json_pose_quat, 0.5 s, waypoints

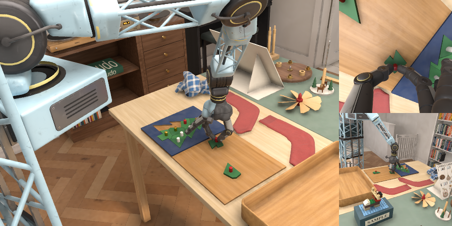R 723 -58 44, -1 6 -100, -13 99 6, 7, tips 0 -16 175, 30 118 163, 0 14 177, -30 118 163. Camera -253 -632 861, 66 55 -52, 59 -80 -9
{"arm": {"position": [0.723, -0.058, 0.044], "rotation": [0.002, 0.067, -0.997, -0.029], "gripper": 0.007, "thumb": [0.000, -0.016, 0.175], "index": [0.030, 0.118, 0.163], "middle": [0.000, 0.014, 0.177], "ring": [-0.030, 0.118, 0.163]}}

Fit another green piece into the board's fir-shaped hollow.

{"arm": {"position": [0.724, -0.054, 0.071], "rotation": [0.001, 0.067, -0.997, -0.029], "gripper": 0.000, "thumb": [0.000, 0.009, 0.163], "index": [0.030, 0.104, 0.172], "middle": [0.000, -0.024, 0.156], "ring": [-0.030, 0.104, 0.172]}}
